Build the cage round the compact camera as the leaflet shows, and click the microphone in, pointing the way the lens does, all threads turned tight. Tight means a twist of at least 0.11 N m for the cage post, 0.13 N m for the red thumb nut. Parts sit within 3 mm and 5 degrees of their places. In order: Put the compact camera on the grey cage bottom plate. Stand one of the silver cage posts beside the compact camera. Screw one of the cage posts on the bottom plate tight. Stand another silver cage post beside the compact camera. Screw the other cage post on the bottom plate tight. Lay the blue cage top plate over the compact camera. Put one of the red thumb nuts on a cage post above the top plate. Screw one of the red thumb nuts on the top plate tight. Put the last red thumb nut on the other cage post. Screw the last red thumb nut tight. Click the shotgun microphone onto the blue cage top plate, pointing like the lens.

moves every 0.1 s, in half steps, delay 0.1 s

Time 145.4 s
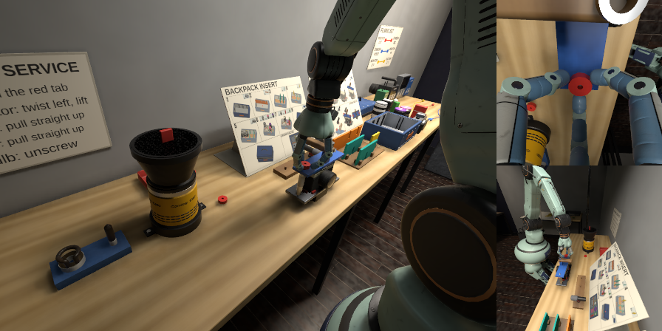C532 R548580385501600501525501403030t500477646i520512646m481511646e552455323

Rt500498500i501500500m497502500
R500500500500476500500i501501501
R500500500500430500500t500498501
R500500500500400500500i501501501m499501501
R500500500500390500500t500499500
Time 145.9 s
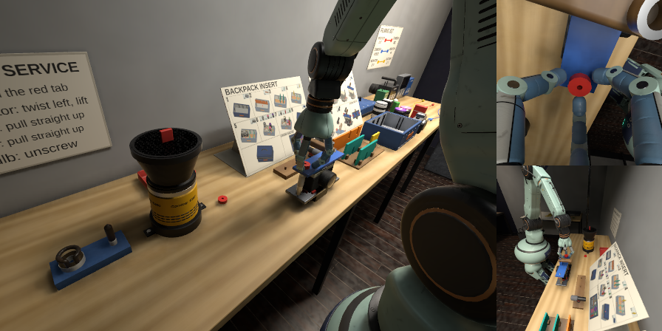C532 R548580385500600501564501423036t500474647i522513646m478513646e552455323

R500500500500388500500
R500500500500388500500
R500500500502390499500
R500500500502390499500
R500500500500388500500
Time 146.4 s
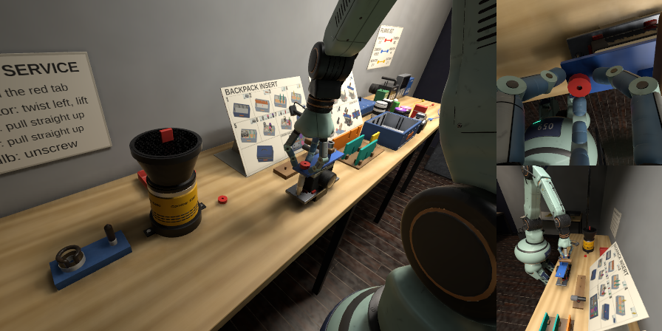C532 R547580385500600501599500517036t500474646i522513647m477513647e552455323

R500500500500388500500
R500500500500388500500
R500500500500390500500
R500500500500390500500
R500500500500388500500
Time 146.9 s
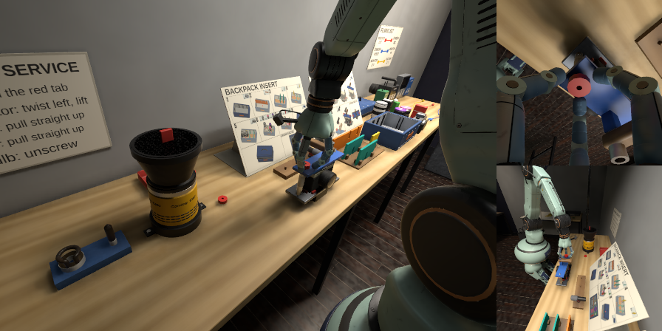C532 R547580384499600500535500594036t500474646i522513647m477513647e552455324

R500500500500390500500
R500500500500390500500
R500500500500388500500
R500500500500388500500
R500500500501386502500
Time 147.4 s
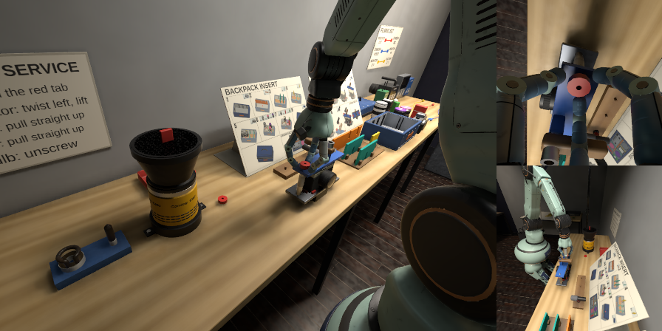C532 R547580384500600499436501577036t500474646i522513647m477513647e552456324

R500500500501390502500
R500500500502390499500
R500500500502388499500
R500500500502388499500
R500500500500388500500
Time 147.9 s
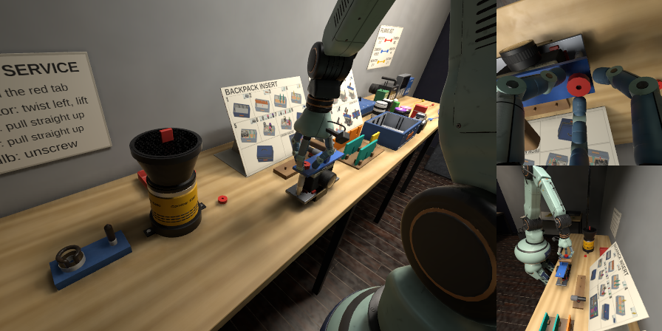C532 R548580385501600500401500483036t500474646i522513647m477513647e552456324

R500500500500390500500
R500500500502388499500
R500500500502388499500
R500500500500388500500
R500500500500414500500
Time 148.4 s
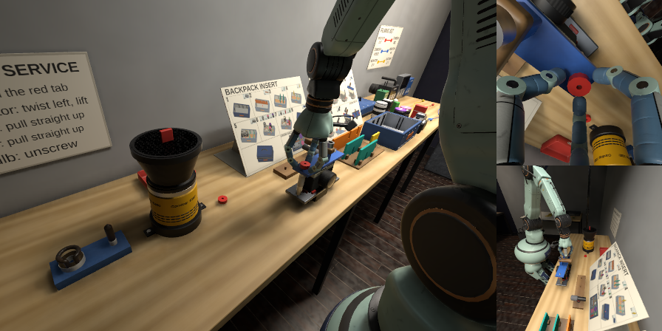C532 R548580385501600500465500406036t500474646i522513647m477513647e552456324

R500500500500460500500
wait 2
R500500500500500500500
hold
Rt500504500i496497500m505497500
hold
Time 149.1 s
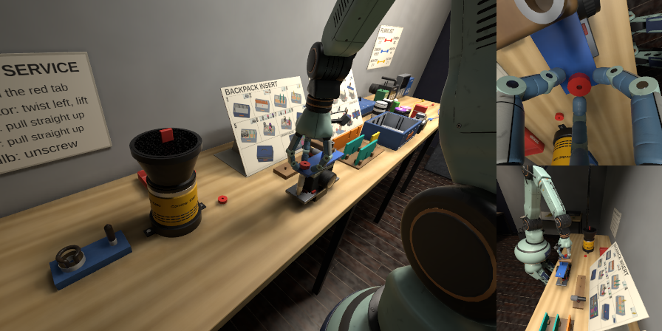C532 R547580385501600500483500401036t500474646i522513647m477513647e552456324

Rt500504500i495497500m505497500
Rt500504501i495497500m505497500
Rt500504501i495497500m505497500
Rt500502500i500500499m501499499
Rt500510495i486492492m514492492
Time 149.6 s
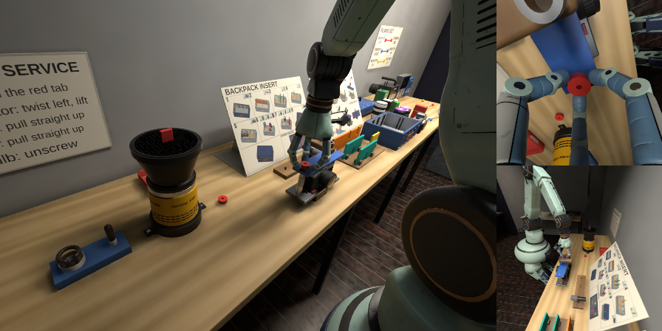C532 R547580384501600500483500401025t500479648i518510648m483510648e552455324

Rt500520488i473485482m526485482
Rt500528483i465480473m534480473
Rt500526484i467481474
R500498500500524500500
R500498500500570500500
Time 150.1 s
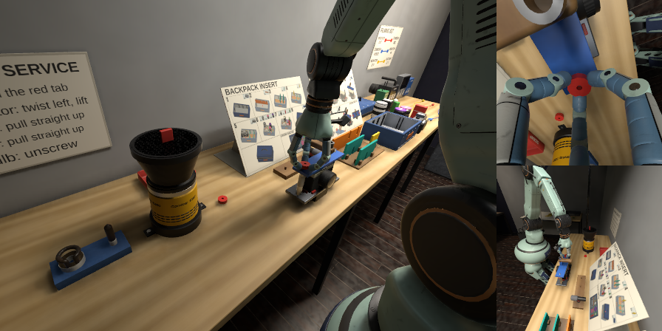C532 R547581385501600500476500403021t500482646i516509646m485510646e552456324

R500498500500600500500
R500498500500610500500
R500498500500612500500
R500498500500614500500
R500498500500612500500i466483475m531479475
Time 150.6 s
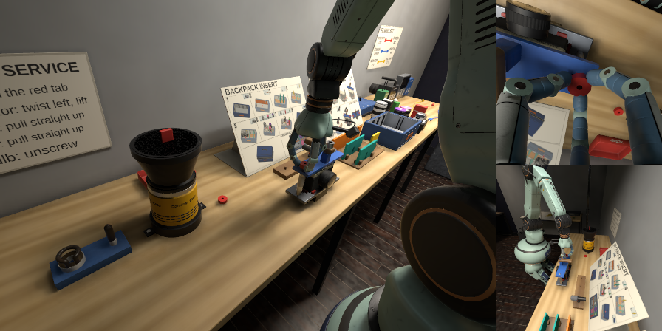C532 R547581385501600500405501468021t500482646i517508646m486510646e552456324

R500498500498612501500
R500498500498612501500
R500498500500612500500
R499498498500610500500
R499498498500610500500i465484475
